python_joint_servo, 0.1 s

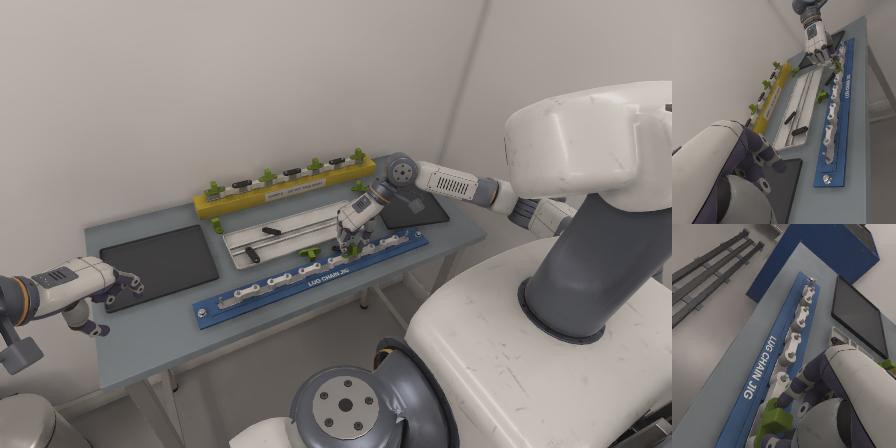R joints 60 41 -65 101 91 -67 -36, 498 -80 55, -1 2 -100, 5 100 2, 15, tips 15 25 124, 15 68 126, 7 43 73, -10 40 66, -21 39 59. L joints 80 99 -76 105 137 -64 -63, 420 410 201, 13 -22 -97, -49 84 -26, 34, tips 15 -13 124, 15 -80 125, 7 -43 74, -10 -40 66, -22 -39 60. Torso joints 682. Base. Camera -21 321 712, 62 -41 -67, -49 -87 8
right.servo_j([1.054, 0.714, -1.128, 1.769, 1.590, -1.176, -0.623])
right.gripper.move(0.015)
right.move_thumb(0.015, 0.025, 0.124)
right.move_index(0.015, 0.068, 0.126)
right.move_middle(0.007, 0.043, 0.073)
right.move_ring(-0.010, 0.040, 0.066)
right.move_little(-0.021, 0.039, 0.059)
left.servo_j([1.395, 1.728, -1.328, 1.835, 2.391, -1.125, -1.093])
left.gripper.move(0.034)
left.move_thumb(0.015, -0.013, 0.124)
left.move_index(0.015, -0.080, 0.125)
left.move_middle(0.007, -0.043, 0.074)
left.move_ring(-0.010, -0.040, 0.066)
left.move_little(-0.022, -0.039, 0.060)
torso.move(0.682)
base.move(0.000, 0.000, 0.000)

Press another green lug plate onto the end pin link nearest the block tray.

right.servo_j([1.082, 0.715, -1.115, 1.777, 1.604, -1.204, -0.600])
right.gripper.move(0.013)
right.move_thumb(0.015, 0.026, 0.125)
right.move_index(0.015, 0.067, 0.126)
right.move_middle(0.006, 0.044, 0.074)
left.move_thumb(0.014, -0.012, 0.124)
left.move_index(0.015, -0.081, 0.125)
